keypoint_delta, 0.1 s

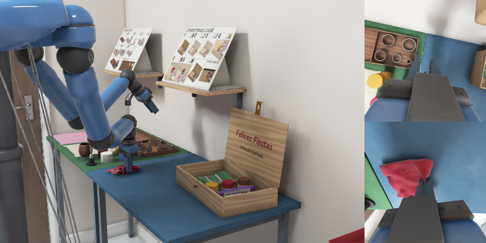R -257 640 1906, -4 100 4, 65 6 -76, 4. L -147 405 2130, 52 79 31, 52 0 -86, 26. Base. Camera 662, 0 21 98, 100 1 0

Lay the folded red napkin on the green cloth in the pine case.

R505480493508501491502499498 L500500500 B500500500
